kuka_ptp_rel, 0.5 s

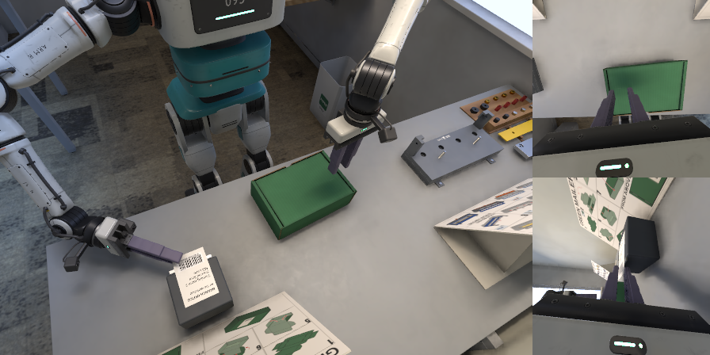R joints 57 73 -108 80 40 52 -61, 511 -337 80, 69 71 -14, -9 -10 -99, 13. L joints 114 21 -122 88 -67 69 59, 507 113 163, 3 1 -100, 4 -100 -1, 30. Torso joints 386. Base. Camera 777 -290 749, -46 31 -83, 49 87 6

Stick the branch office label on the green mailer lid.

R: PTP_REL {A1 1.75, A2 2.70, A3 0.26, A4 2.80, A5 -1.94, A6 -1.33, A7 1.78}
R: GRIP(0.0)
L: PTP_REL {A1 0.09, A2 0.08, A3 -0.01, A4 0.22, A5 -0.05, A6 -0.05, A7 0.13}
